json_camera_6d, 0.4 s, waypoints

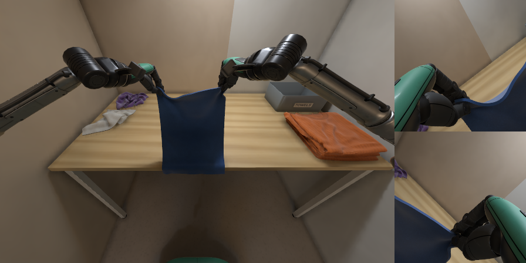R 90 -156 462, -15 38 91, -31 -89 32, 0, tips 16 43 123, 23 52 126, 5 47 125, -13 47 122, -28 49 109. L -136 -145 472, 27 40 88, -24 91 -34, 0, tips 17 -42 125, 23 -54 127, 6 -50 126, -13 -47 122, -28 -49 110. Base. Head 0 34. Camera 507, 0 -75 -66
{"right": {"position": [0.090, -0.156, 0.462], "rotation": [-0.939, 0.233, -0.254, -0.310, -0.894, 0.323], "gripper": 0.000, "thumb": [0.016, 0.043, 0.123], "index": [0.023, 0.052, 0.126], "middle": [0.005, 0.047, 0.125], "ring": [-0.013, 0.047, 0.122], "little": [-0.028, 0.049, 0.109]}, "left": {"position": [-0.136, -0.145, 0.472], "rotation": [0.933, 0.121, -0.338, -0.240, 0.910, -0.338], "gripper": 0.000, "thumb": [0.017, -0.042, 0.125], "index": [0.023, -0.054, 0.127], "middle": [0.006, -0.050, 0.126], "ring": [-0.013, -0.047, 0.122], "little": [-0.028, -0.049, 0.110]}, "base": [0.000, 0.000, 0.000], "head": [0.001, 0.602]}

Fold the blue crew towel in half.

{"right": {"position": [0.090, -0.151, 0.501], "rotation": [-0.939, 0.230, -0.257, -0.306, -0.899, 0.313], "gripper": 0.000, "thumb": [0.022, 0.081, 0.099], "index": [0.018, 0.024, 0.112], "middle": [0.005, 0.036, 0.118], "ring": [-0.013, 0.047, 0.122], "little": [-0.028, 0.050, 0.109]}, "left": {"position": [-0.137, -0.139, 0.510], "rotation": [0.932, 0.122, -0.341, -0.239, 0.915, -0.325], "gripper": 0.000, "thumb": [0.022, -0.085, 0.098], "index": [0.018, -0.024, 0.112], "middle": [0.006, -0.037, 0.118], "ring": [-0.013, -0.047, 0.122], "little": [-0.028, -0.050, 0.110]}, "base": [0.000, 0.000, 0.000], "head": [0.001, 0.600]}
